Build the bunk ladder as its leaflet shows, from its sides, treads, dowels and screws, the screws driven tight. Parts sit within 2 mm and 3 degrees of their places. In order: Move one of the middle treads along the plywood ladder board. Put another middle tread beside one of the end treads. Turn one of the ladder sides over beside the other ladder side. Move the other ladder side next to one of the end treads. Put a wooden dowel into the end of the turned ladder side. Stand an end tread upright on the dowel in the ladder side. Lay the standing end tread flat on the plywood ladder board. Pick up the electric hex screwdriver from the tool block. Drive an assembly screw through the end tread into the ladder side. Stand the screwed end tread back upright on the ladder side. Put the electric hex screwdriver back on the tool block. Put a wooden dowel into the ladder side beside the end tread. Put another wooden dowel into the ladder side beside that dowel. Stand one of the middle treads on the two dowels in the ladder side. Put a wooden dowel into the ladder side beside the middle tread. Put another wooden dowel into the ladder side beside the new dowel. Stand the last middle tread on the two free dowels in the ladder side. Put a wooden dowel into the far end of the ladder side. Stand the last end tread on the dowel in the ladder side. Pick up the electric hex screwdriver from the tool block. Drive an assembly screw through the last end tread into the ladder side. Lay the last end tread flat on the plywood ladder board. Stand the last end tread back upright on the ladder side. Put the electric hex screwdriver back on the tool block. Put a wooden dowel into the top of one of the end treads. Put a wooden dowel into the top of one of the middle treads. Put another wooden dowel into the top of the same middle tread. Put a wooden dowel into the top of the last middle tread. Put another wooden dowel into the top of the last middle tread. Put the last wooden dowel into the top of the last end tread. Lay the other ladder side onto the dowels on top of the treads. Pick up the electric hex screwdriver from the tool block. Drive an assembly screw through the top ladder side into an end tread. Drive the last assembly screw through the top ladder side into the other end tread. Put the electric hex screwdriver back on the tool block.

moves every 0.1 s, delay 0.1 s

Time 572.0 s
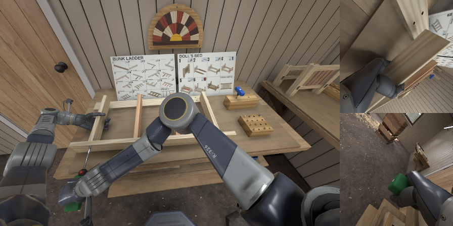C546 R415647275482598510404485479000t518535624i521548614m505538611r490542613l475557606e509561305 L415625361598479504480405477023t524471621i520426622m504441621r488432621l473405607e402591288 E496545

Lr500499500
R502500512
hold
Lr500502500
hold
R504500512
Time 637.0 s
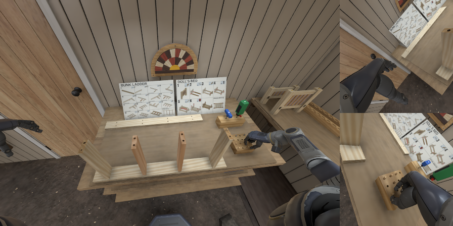C546 R625677350500600499434501575008t515530624i515564626m507543574r490540566l479540559e616598267 L358609315500600500477500403094t515508624i521398626m504399625r488398621l472400605e382599236 E496545

R500502499
hold
hold
Rt500504500i501495500
hold
Rt500504500i501494500
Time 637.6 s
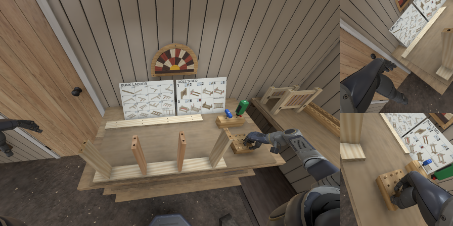C546 R625677350500600500434500575005t515533624i516561626m507543574r490540566l479540559e616598268 L358609315500600500477500403094t515508624i521398626m504399625r488398621l472400605e382599236 E496545

Rt500504500i501494500
Rt500504500i501494500
Rt500504500i501493499
Rt500504500i501493499
Rt500503499i500495498
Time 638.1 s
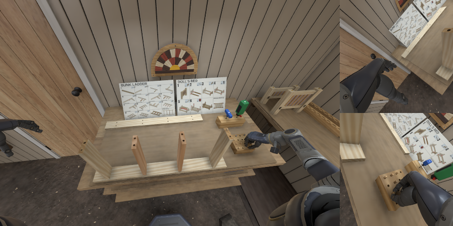C546 R625677350500600500434500575000t515536625i516556626m507543574r490540566l479540559e616598268 L358609315500600500477500403094t515508624i521398626m504399625r488398621l472400605e382599236 E496545

Rt500507497i501491497m500500497r500500498l500500498
Rt501508497r500500497
Rt501509497i502491497m500500497l501500497
Rm500500497r500500497
Ri501491497m500500497r500500497l501501498
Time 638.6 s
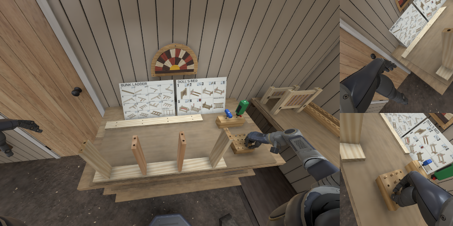C546 R625677350500600500434500575000t515537624i517555626m507543570r491540562l479540557e616598268 L358609315500600500477500403094t515508624i521398626m504399625r488398621l472400605e382599236 E496545

Rt501508498m500500497l500500498
Rm500500497r500500497l500500498
hold
R500498499m500500497r499501498l500501498
R500495499
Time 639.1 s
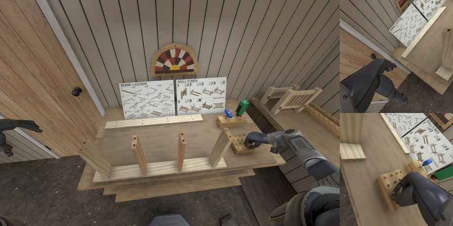C546 R625677350500600500434500575000t515537624i516555626m507544566r490540559l479540554e616598267 L358609315500600500477500403094t515508624i521398626m504399625r488398621l472400605e382599236 E496545

R501489499
R501483499t501506498i501494498m500501500r500501499
R500478499t501505499i501495499m500501501r500501501
R499476498m500500502l500500501
R495473499502499498500t501506498r500500502e510485489
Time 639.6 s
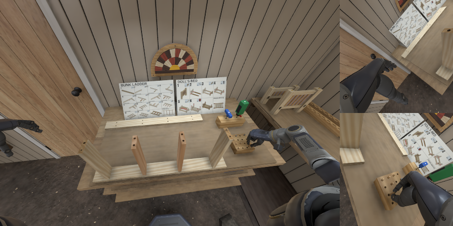C546 R624668350500600500434501575000t515537625i516555626m507544566r490542559l478541553e619594264 L358609315500600500477500403094t515508624i521398626m504399625r488398621l472400605e382599236 E496545

R490470499504498496500i501494498m500500502
R480468499505498494500
R470465499507498491500
R464464500509497490500e510477480
R460463503509498491500
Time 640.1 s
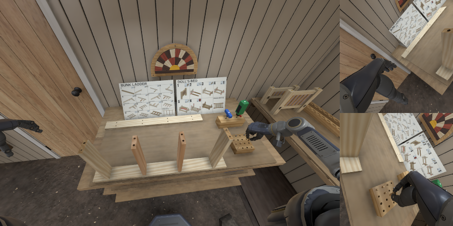C546 R613651350514598511431502573000t515537624i516555626m507544568r490541560l478541554e625584252 L358609315500600500477500403094t515508624i521398626m504399625r488398621l472400605e382599236 E496545

R459464505507499494500
R459465506506499496500
R459466506505500497500e503472510
R459467505505501497500e502467513
R458467504504502498500
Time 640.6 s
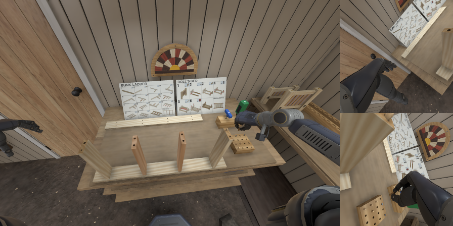C546 R591632354523595522431500572000t515537624i516555626m507544568r490541560l478541554e627568255 L358609315500600500477500403094t515508624i521398626m504399625r488398621l472400605e382599236 E496545

R457467503503502500500
R457467501502502501500
R456469499501503501500e493478524
R456470497500503501500e491478526
R456471494499502501500e490479525
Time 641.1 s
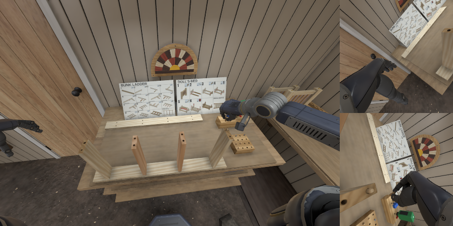C546 R567615355524594524434498575000t515537624i516555626m507544568r490541560l478541554e624556266 L358609315500600500477500403094t515508624i521398626m504399625r488398621l472400605e382599236 E496545

R457473490498502502500e489482524
R457475487498502503500e489491524
R457478483497501503500e489499525
R456481479495500503500e488506528
R457484475494499504500e487510528
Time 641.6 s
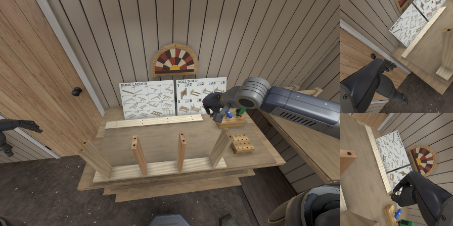C546 R543602347521596518436499577000t515537624i516555626m507544568r490541560l478541554e618552280 L358609315500600500477500403094t515508624i521398626m504399625r488398621l472400605e382599236 E496545

R458488473493497506500e485505525
R459492470492496507500e486499521
R460496468491495509500e487501518
R464501470491494509500
R471506475493494509500
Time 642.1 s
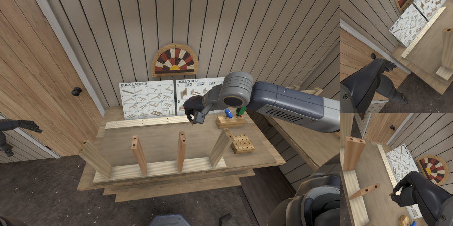C546 R520599331507600505430501572000t515537624i516555626m507544568r490541560l478541554e612554290 L358609315500600500477500403094t515508624i521398626m504399625r488398621l472400605e382599236 E496545

R481508482495496507500
R492508490497498504500
R498505496
hold
hold
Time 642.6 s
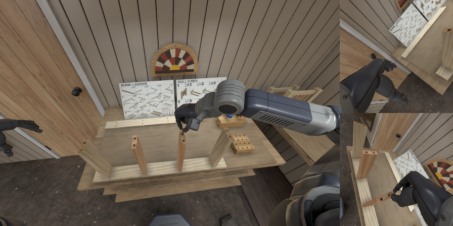C546 R514602326500600500427500569000t515537624i516555626m507544568r490541560l478541554e611558292 L358609315500600500477500403094t515508624i521398626m504399625r488398621l472400605e382599236 E496545

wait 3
R502500499
hold
R502500499
hold
hold
R502503500504500504500
R502506501508500507500
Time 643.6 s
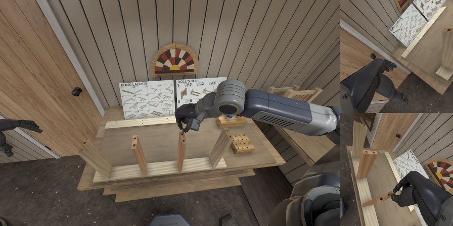C546 R515602326500600501427499569000t515537624i516555626m507544568r490541560l478541554e612560291 L358609315500600500477500403094t515508624i521398626m504399625r488398621l472400605e382599236 E496545

R502505500506500506500
R502504499
R501504499e501500499
R501504499
R501502499
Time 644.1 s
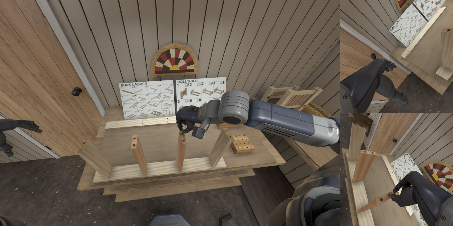C546 R515605327493599507428490568000t515537624i516555626m507544568r490541560l478541554e614564288 L358609315500600500477500403094t515508624i521398626m504399625r488398621l472400605e382599236 E496545

hold
R501500499
hold
Rt501504499i500496499l501499501
Rt500501500i500499500l500500501
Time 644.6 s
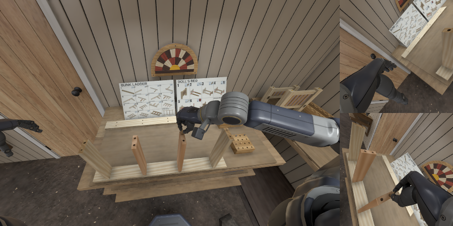C546 R515606327493599507428490568000t515537624i516555626m507544568r490541560l478541554e614564288 L358609315500600500477500403094t515508624i521398626m504399625r488398621l472400605e382599236 E496545

Rt500499500i500501500l500501500
Rt500498500i500502500l500501499
Rt500497500i500504500
Rt500496500i500505500
Rt500494500i499507500m500500502r500500502l500499502
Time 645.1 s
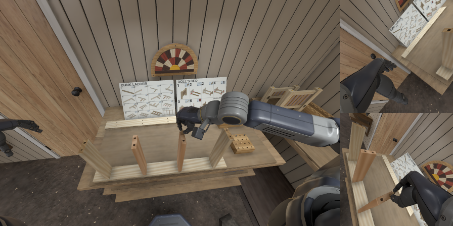C546 R515606327493599507428490568003t515534625i516558626m507544568r490541560l478541554e614564288 L358609315500600500477500403094t515508624i521398626m504399625r488398621l472400605e382599236 E496545

Rt500497500i499505499m500499504r500498503l500498503
Rt500499500r500498503l500500503
Rm500499504r500499503l500500502
Rm499500502l501500502
Rm499500502r500500502l500500501
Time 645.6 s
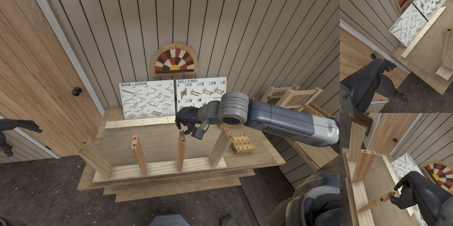C546 R515606327493599507428490568008t515530625i515564625m506543573r490540564l478540558e614564288 L358609315500600500477500403094t515508624i521398626m504399625r488398621l472400605e382599236 E496545

Rr500500502l500500501
Rm500500501l500499501
R501499499
R501496499l501499501
R501493499499500499500
R501492499496500496500
R499492500493500493500
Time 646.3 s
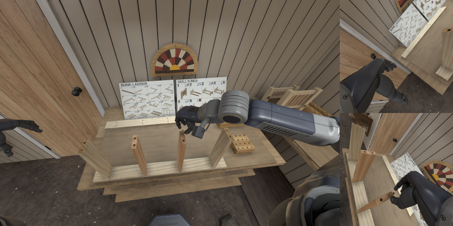C546 R515603327496600505427494569009t515530625i515564625m506543574r490540566l479539559e613561290 L358609315500600500477500403094t515508624i521398626m504399625r488398621l472400605e382599236 E496545

R496495502495500495500
R494498504
R494499504
R495500504
R498504501500500500500
